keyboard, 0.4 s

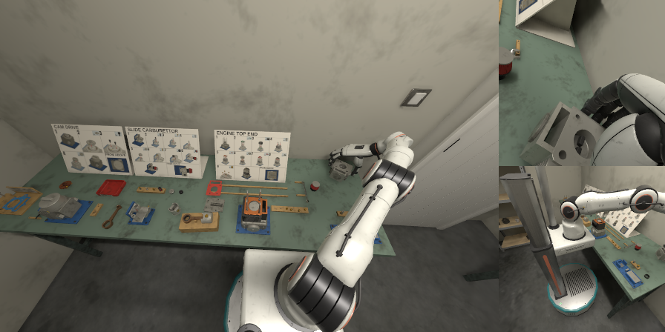R 554 766 637, -1 100 0, -79 -1 62, 109, tips 22 2 177, 30 133 178, 5 132 178, -18 128 172, -40 146 147. Base. Head 3 49. Camera 1634, 0 76 65, 100 0 0

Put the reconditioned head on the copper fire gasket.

> a3 r22 s2 e2 x15 thumb -1 -1 -1 middle 1 0 0
